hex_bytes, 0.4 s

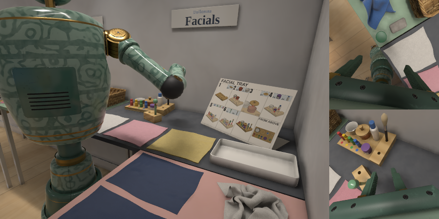R 38 293 1159, -13 78 61, 97 -1 22, 36. L -567 220 1085, 0 100 0, 96 0 27, 110. Base. Camera 448, 0 31 95, 100 -1 0

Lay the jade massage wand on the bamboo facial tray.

5645CF7B38737F3779AB8800800800800800800000800800800
